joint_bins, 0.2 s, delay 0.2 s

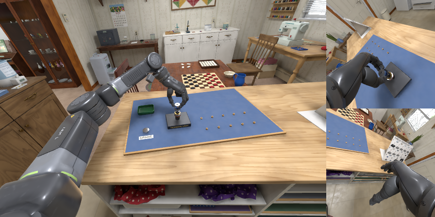R joints 9 130 28 120 111 -62 47, 429 -264 300, 0 0 -100, 100 0 0, 96, tips 15 -12 123, 21 106 124, 4 106 125, -13 107 122, -28 104 102. L joints 96 44 -71 59 111 -83 -56, 622 287 129, -1 -1 -100, -31 95 -1, 21, tips 15 -29 124, 23 -65 125, 6 -66 125, -10 -40 66, -21 -39 59. Torso joints 191. Base. Head 31 29. Camera 160 53 492, 66 46 -60, 52 -85 -8

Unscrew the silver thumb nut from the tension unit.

128 128 128 128 128 128 128 255 128 128 128 128 128 128 128 128 128 128 128 128 128 128 128 130 147 120 172 92 163 219 6 128 128 128 128 129 128 129 129 128 128 128 126 128 127 127 128 128 128 128 128 128
